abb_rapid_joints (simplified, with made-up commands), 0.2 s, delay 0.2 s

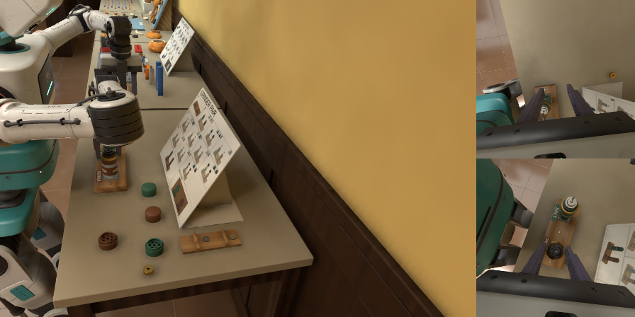R joints 105 31 -100 131 -81 60 -2, 282 -3 110, -5 34 -94, 99 16 0, 49. L joints 112 58 -92 127 -71 96 -20, 340 220 183, 0 0 -100, 100 1 0, 58. Torso joints 362. Base. Camera 320 -1003 693, 31 80 -51, 95 -30 11
T_ROB_R: MoveAbsJ [104.7,31.4,-100.1,131.1,-81.5,60.2,-1.5], v10, fine, tool0;
T_ROB_R: g_MoveTo 49.5;
T_ROB_L: MoveAbsJ [111.8,57.7,-92.2,126.6,-70.7,96.0,-19.9], v10, fine, tool0;
T_ROB_L: g_MoveTo 58.1;
Set_torso [361.7];
Set_base [0.0,0.0,0.0];

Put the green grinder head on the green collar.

T_ROB_R: MoveAbsJ [105.1,31.4,-99.6,131.0,-80.8,60.6,-1.7], v30, fine, tool0;
T_ROB_R: g_MoveTo 62.7;
T_ROB_L: MoveAbsJ [111.9,58.0,-92.1,125.9,-70.7,96.4,-20.3], v30, fine, tool0;
Set_base [-0.1,-0.1,0.0];
